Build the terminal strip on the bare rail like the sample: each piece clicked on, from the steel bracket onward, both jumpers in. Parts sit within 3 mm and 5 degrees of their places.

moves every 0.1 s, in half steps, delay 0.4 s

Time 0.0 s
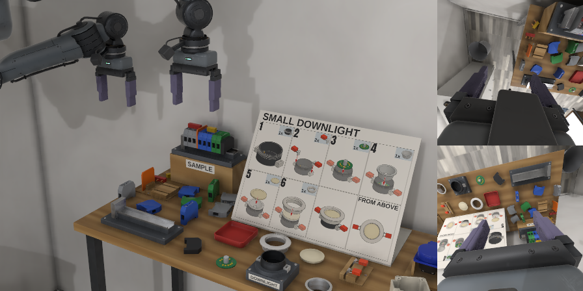C521 R486597561500600500416500554094e487477506 L427614627500600500584500446094e346587600

hold
B501499505
B505496518
B509492534
B513488549
B516486559
B518485564
B518485564
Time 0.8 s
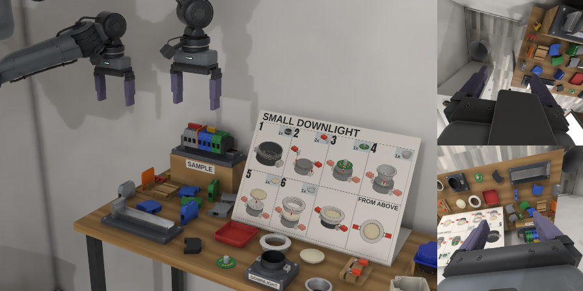C521 R486597567500600500414500550094e489477509 L425614630500600500586500450094e346587600

B516487559
B513489549
B509492534
B505496517
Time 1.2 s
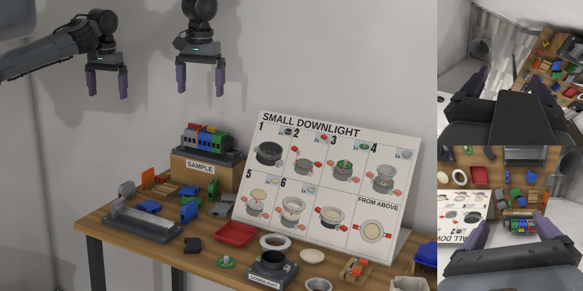C521 R488597594500600500406500534094e500477536 L416614645500600500594500466094e343587601

hold
hold
hold
hold
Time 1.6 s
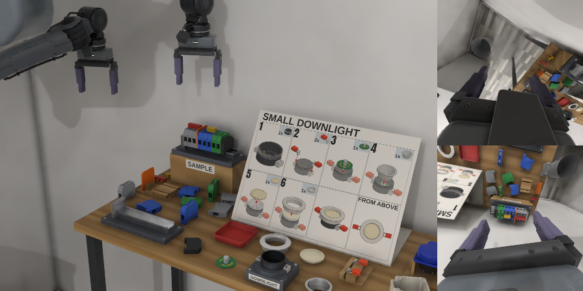C521 R486597613500600500402500521094e506477561 L408614654500600500598500479094e341587601

hold
hold
R503514497507492496500
R508530491516482492492
R515556482527470487500
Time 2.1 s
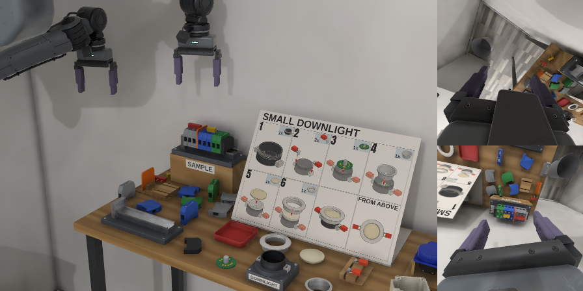C521 R485597613500600500402500521094e506477562 L408614654500600500598500479094e341587601

R520578477538458481484
R519592468535452473500e538586430
R520596466530454469477e528588444
R522592465516460467500e521594451
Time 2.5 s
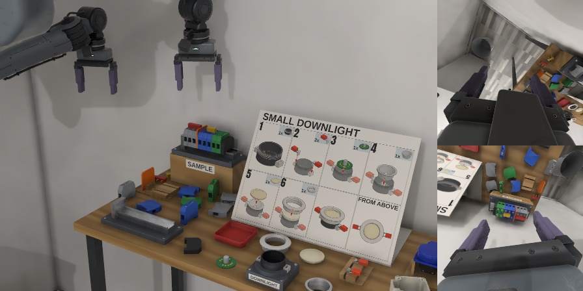C521 R487602612504599509401503511094e508479560 L408614654500600500598500479094e341587601

R521586463502466468500e516602446
R518574466497474473500e507598439
R514542478497486484500e499564446
Re498530469
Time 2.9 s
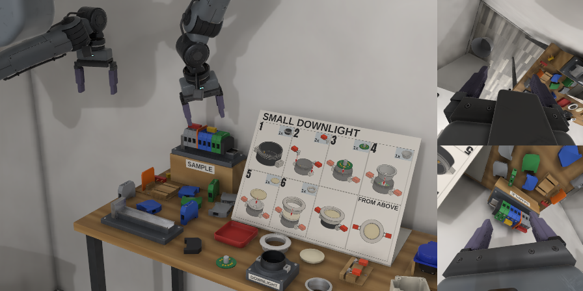C521 R491622605515592535405523480073e516497546 L408614654500600500598500479094e341587601

Re498512482
R504512494497496499495
R509544478487484494500e482574434
R512568466477474489500e472604423
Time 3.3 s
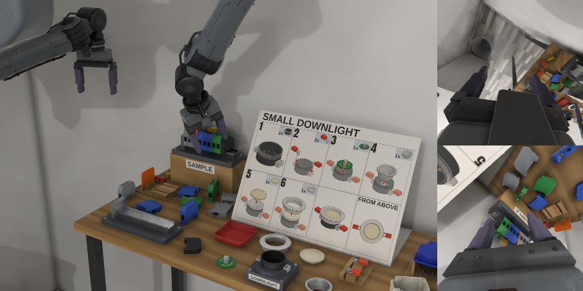C521 R495634600524590537414538465071e518516534 L408614654500600500598500479094e341588601

R508584461470464493500e470596453
R515598455462450500500
R515600451460442511496
R509590453460440520500
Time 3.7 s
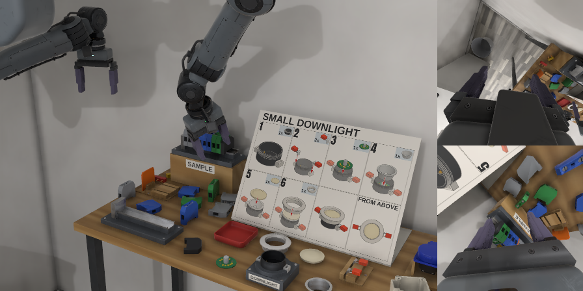C521 R497641597525591533419538456071e516524525 L408614654500600500598500479094e341587601

R506570462467448522500
R504546475478464516500
R503526484486480509500
R502510493
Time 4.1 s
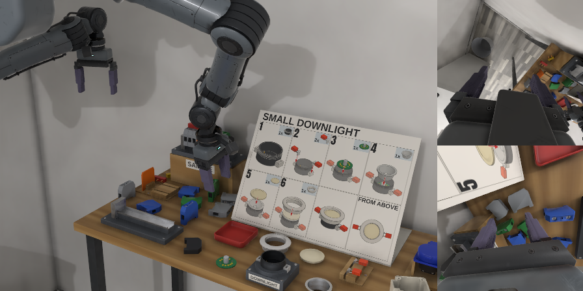C521 R499662586512598513443518420062e509544519 L408614654500600500598500479094e341587601

hold
R500500500500500500500
R500500500
hold
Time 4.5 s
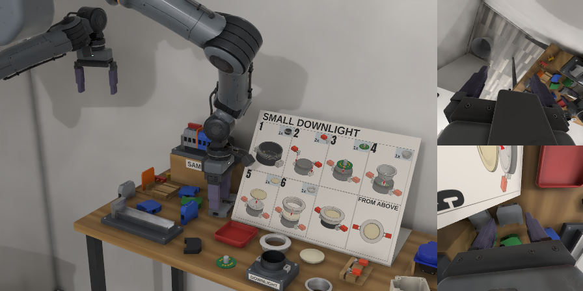C521 R500671582500600500463500407062e506554524 L408614654500600500598500479094e341587601

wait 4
R502518499
R502534499
R497532499
R500520500
R503510501
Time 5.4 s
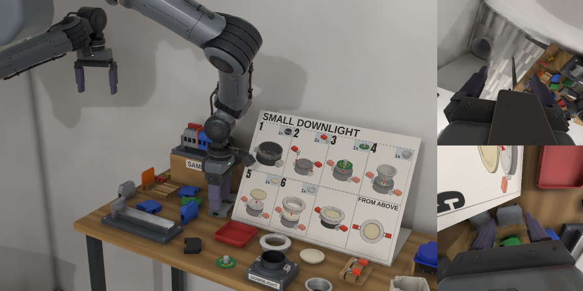C521 R500671582500600500463500407062e506554524 L408614654500600500598500479094e341587601

hold
hold
R499500498500500500460
R499500498500500500460
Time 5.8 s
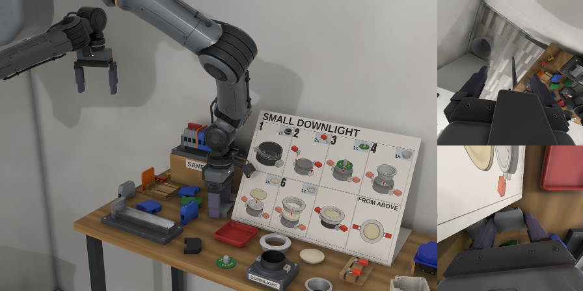C521 R500677581500600500463500407062e504558525 L408614654500600500598500479094e341587601

R500498500500500500460
hold
R500500500500500500460
R500500500500500500490
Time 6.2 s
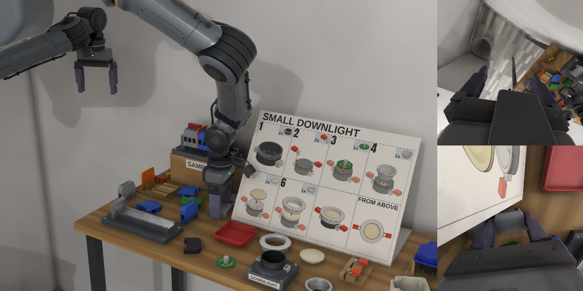C521 R500678581500600500463500407062e503559525 L408614654500600500598500479094e341587601

R500498500500500500490
R499490498500500500490
R496482493
R482484470
R468494448
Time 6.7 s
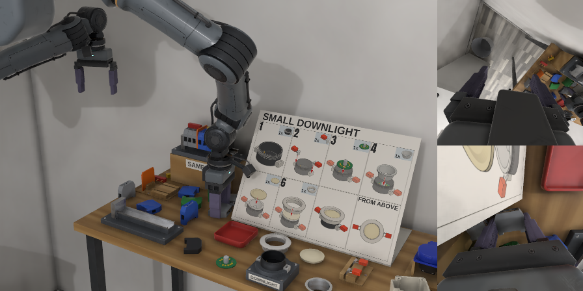C521 R500678581500600500463500407055e503559525 L408614654500600500598500479094e341587601

R465502444
R470506455
R484512476
R493516492
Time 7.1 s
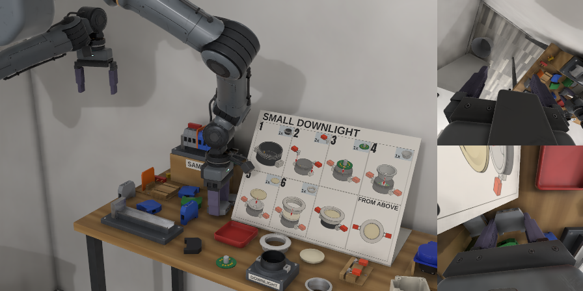C521 R498675579500600500463500407055e505555523 L408614655500600500598500479094e341587601

R497512499
hold
hold
hold
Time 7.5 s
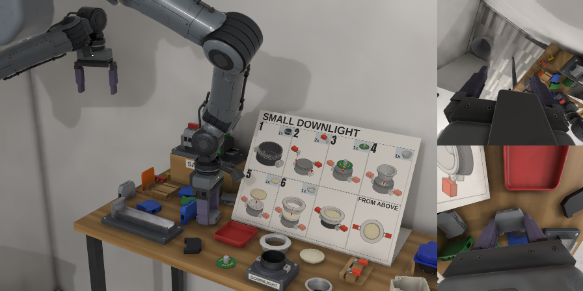C521 R492676569500600500463500407055e506552518 L408614654500600500598500479094e341587601

R500500500499500498515
hold
hold
hold
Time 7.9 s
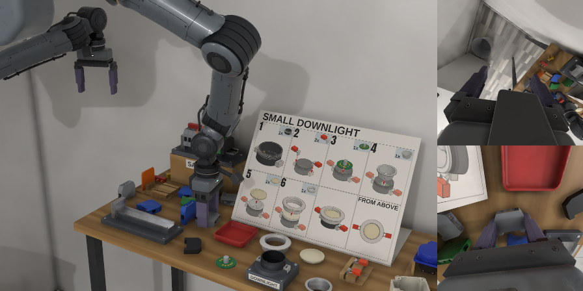C521 R492678569500600500463500407055e505553518 L408614654500600500598500479094e341587601

hold
hold
R500500500501500502500
R500498500503500508500
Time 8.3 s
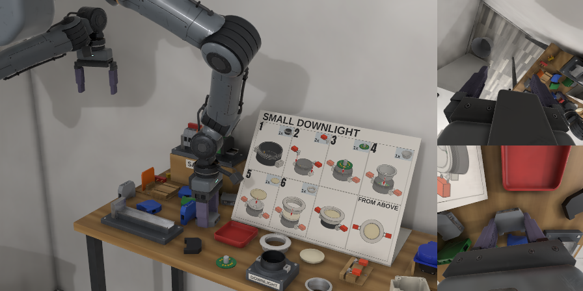C521 R492678569500600500463500407059e505553518 L408614654500600500598500479094e341587601

R500492500506500513500
R498484501510500524500
R495476504514500535500
R497472503516500541500
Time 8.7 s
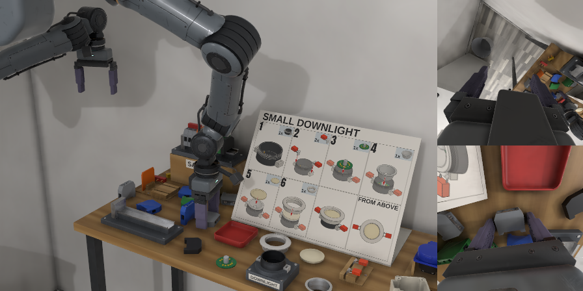C521 R492678569499600500463500407070e505553518 L408614654500600500598500479094e341587601

R496474501516500541500
R496480501512500530500
R498486501508500518500
hold
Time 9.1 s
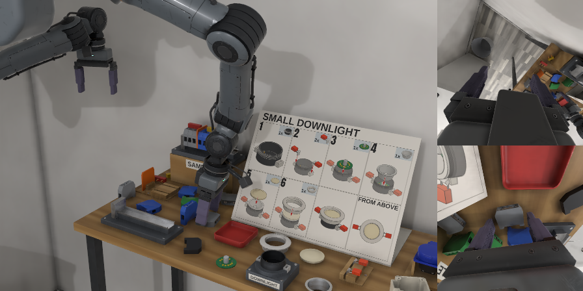C521 R491674569478597509463500407070e507547518 L408614654500600500598500479094e341587601

hold
R498500501
hold
hold
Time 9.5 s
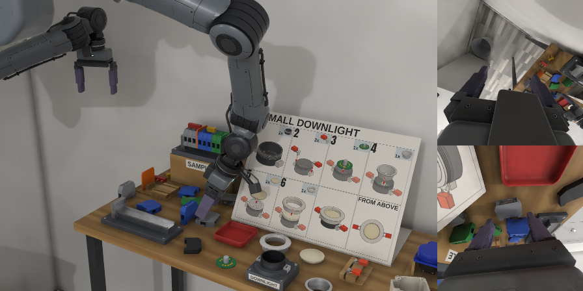C521 R491670569460590516463500407070e509544517 L408614654500600500598500479094e341587601

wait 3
R500518500
R500534500
R497532499
R500522500500500500460
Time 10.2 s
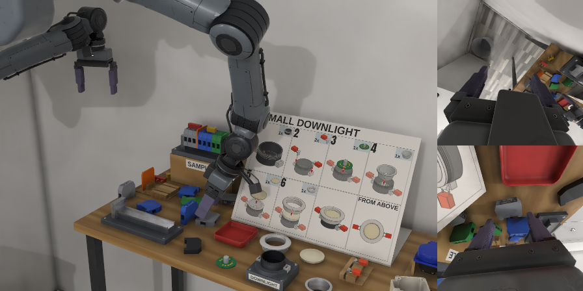C521 R491670569460590516463500407070e509544517 L408614654500600500598500479094e341587601

R503510501500500500460
R500502500500500500460
R499500498500500500460
R499500498500500500490
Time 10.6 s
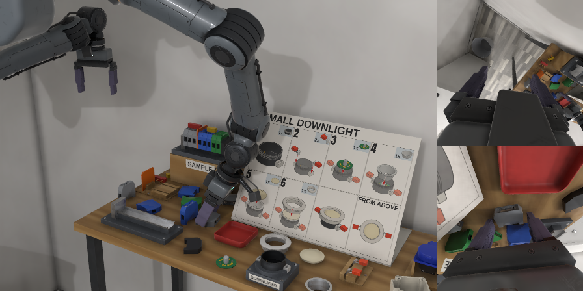C521 R490676569459590516463500407070e506549518 L408614654500600500598500479094e341587601

R500500500500500500490
R502498499500500500490
R505486496
R512470492502496499500
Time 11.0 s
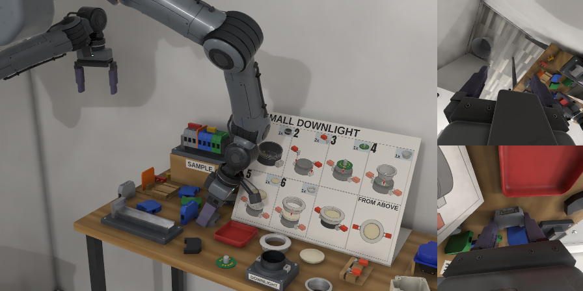C521 R491676569459590516463500407055e506551518 L408614654500600500598500479094e341587601

R514456485514480497500
R506448481528462497500
R478442486542446494500
R451442499552434493500
R439448506556428492500
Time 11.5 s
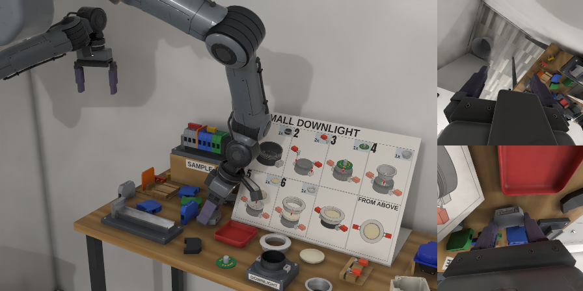C521 R492673568459590516464501407055e508547517 L408614654500600500598500479094e341587601

R437456506558430489500
R440466503559432487500
R440472503561434486500
R440478503562436484500
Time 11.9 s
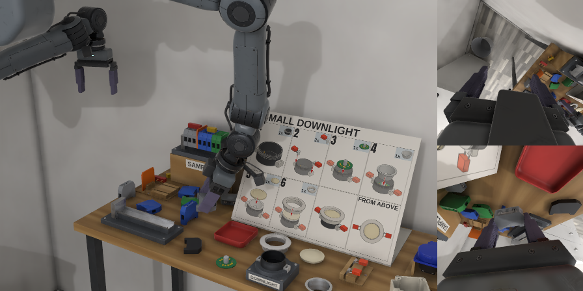C521 R488661566455586526503530405055e514529520 L408614654500600500598500479094e341587601

R440484503564436483500
R440492503565438480500
R440498503565442480500
R440504503567444480500
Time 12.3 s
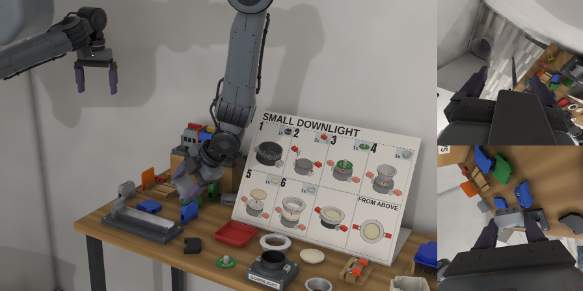C521 R474652567446576536551563442055e515524523 L408614654500600500598500479094e341587601

R439510501570444477500
R439520501571446474500
R440528503571450474500
R442532503570452477500
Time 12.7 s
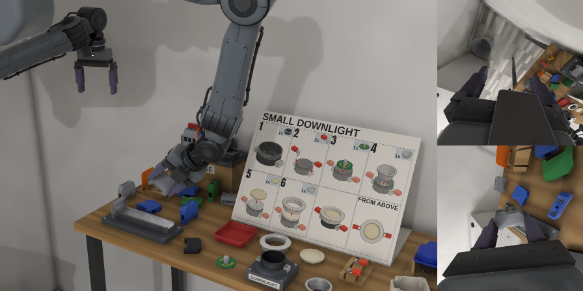C521 R460650568438565544574567506055e513530517 L408614654500600500598500479094e341587601

R448534501565458478500
R461534503543472484500
R477532506518488492500
R491520503506496498500
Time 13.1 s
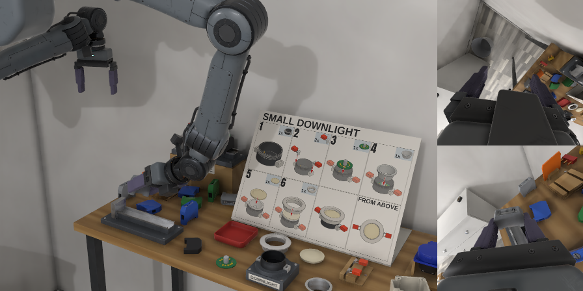C521 R447655568430552549569533565055e507543511 L408614654500600500598500479094e341587601

hold
hold
hold
hold
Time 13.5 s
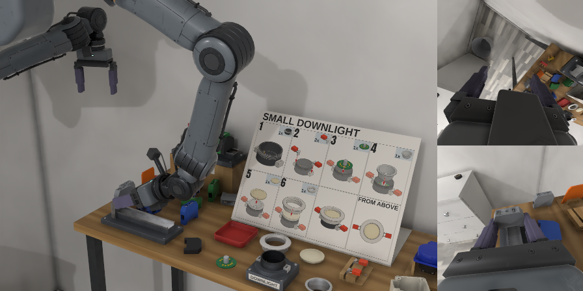C521 R438662569424544549554501584055e501555511 L408614654500600500598500479094e341587601

hold
hold
R499506503499500498500
R497510505499502498500
R497512505
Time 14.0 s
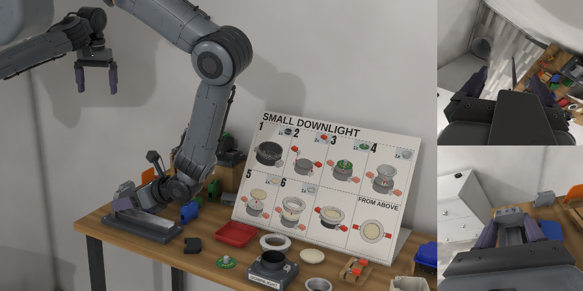C521 R437663569424544548554500584055e500556512 L408614654500600500598500479094e341587601

R501514502
R502516499
R500516500e497512509
R502518499e500510513
R502522499e499510511
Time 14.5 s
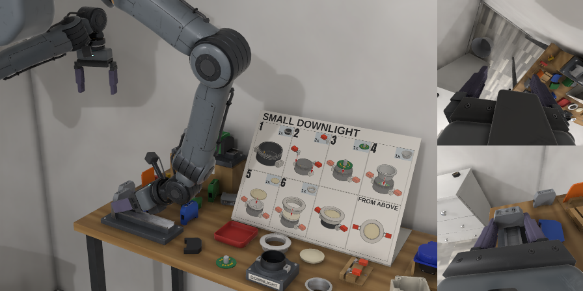C521 R437665570425544549555500584055e500558512 L408614654500600500598500479094e341587601

R502522499
hold
hold
R502508499499500496500
